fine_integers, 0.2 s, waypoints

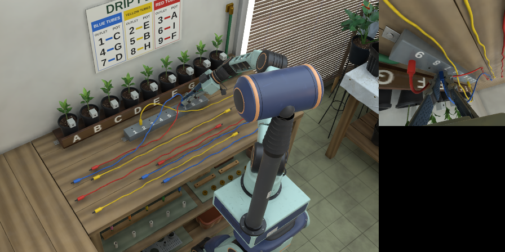R 649 -103 66, 35 62 -70, -87 50 0, 12. Base. Camera -536 780 1486, 54 -41 -73, -58 -82 4
64856,-10337,6624,-12098,20826,5068,1229,0,0,0

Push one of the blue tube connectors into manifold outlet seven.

64841,-10354,6705,-12130,20808,4955,2549,-20,51,-4
